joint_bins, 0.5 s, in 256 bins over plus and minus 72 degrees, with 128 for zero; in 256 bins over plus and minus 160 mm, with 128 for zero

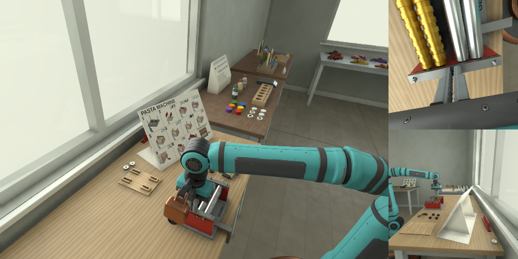R joints -12 -10 108 0 81 -78, 548 100 113, 0 0 -100, -100 0 0, 5. Base. Camera 358 576 740, 34 -78 -53, -90 -43 6

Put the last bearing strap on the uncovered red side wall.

128 128 128 128 128 128 1 128 128 128
